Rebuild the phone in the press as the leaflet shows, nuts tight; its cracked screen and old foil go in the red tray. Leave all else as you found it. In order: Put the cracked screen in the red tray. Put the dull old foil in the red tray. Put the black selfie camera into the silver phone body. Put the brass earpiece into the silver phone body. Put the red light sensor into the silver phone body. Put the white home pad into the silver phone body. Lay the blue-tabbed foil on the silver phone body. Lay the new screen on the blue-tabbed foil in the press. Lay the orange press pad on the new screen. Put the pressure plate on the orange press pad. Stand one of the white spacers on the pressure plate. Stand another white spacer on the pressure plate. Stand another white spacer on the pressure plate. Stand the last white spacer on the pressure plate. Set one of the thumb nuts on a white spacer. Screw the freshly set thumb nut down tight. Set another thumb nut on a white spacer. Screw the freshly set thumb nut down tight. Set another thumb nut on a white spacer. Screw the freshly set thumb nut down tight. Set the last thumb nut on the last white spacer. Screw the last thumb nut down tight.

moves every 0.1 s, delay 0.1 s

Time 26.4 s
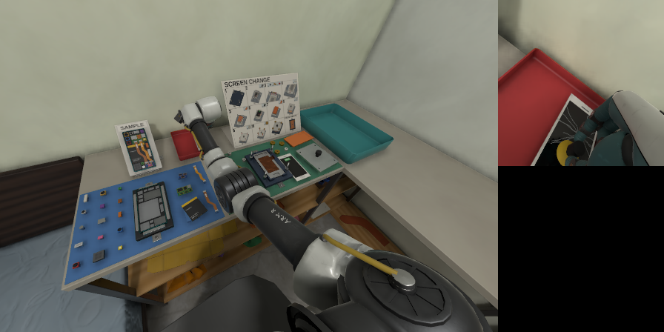C547 R456623403499600501455499589010t515528624i516562626m506545563r490543556l478542550e498590309 E468540

Rt500497500i499505500m500500505r500498505l501497505
Ri500501500m500500506r500498507l501499506
Rm500500502
Rm500500502r500499504l500500503
R500497498m500500502
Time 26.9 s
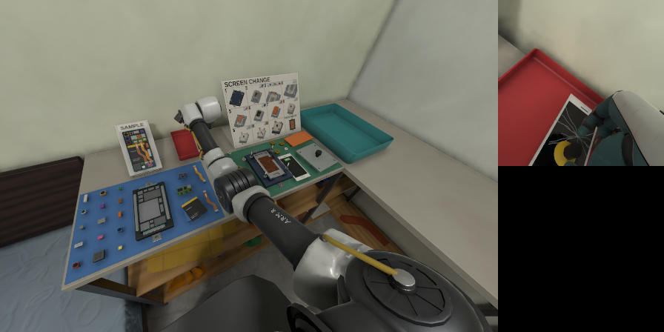C547 R456623403499600501455499589019t515523624i515571625m506543571r490540564l479539557e498590309 E468540

R501494496499500500500l500500502
R501483495m500500502r500500501
R503473493m500501502
R507474483500500499500
R512484474
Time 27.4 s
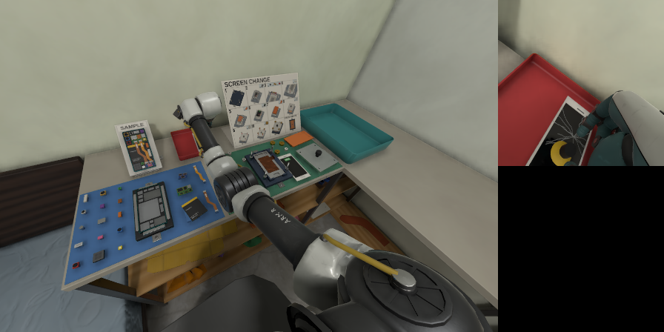C547 R456617402499600500455499589019t515523624i515571625m506543573r490540566l479539560e498589309 E468540

R511497477
R507503487
R502504494
hold
hold
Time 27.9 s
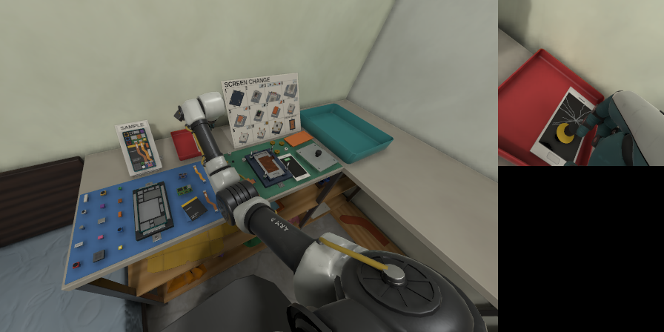C547 R460615394500600500455500589020t515523624i515571625m506544574r490540566l479539560e499598305 E468540

hold
Rt500499501i500502501
Rt500491502i499511502
Rt500478501i499522501
Rt500470499i500528498
Rt501473497i501524497
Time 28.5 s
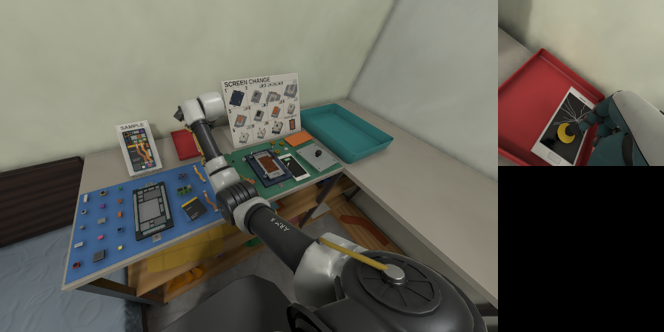C547 R460615394500600500455500589041t515510626i514587627m506544574r490540566l479539560e499598305 E468540

hold
hold
hold
R500497498t500501500i500499500
R501494498500499500500t500511501i500488501
R504491498501497500500t500513501i500488501
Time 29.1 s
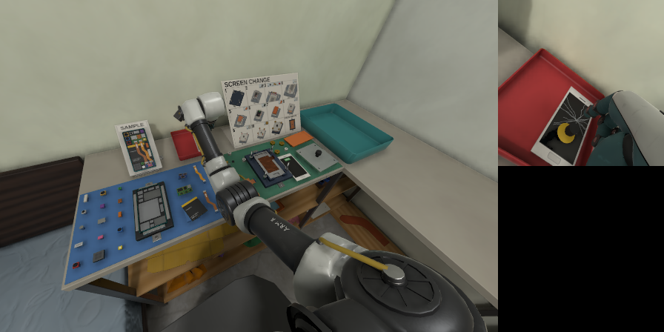C547 R460615394500600500455500589071t516488623i515603624m506544574r490540566l479539560e499598305 E468540

R514490496501492499500t500514499i500490500
R525492494501486498500t500511493i500491490
R534493492502481497500t500513486i500489485
R538495491503478497500t500511484i501489483
R539496490503477497500t501511488i501490490
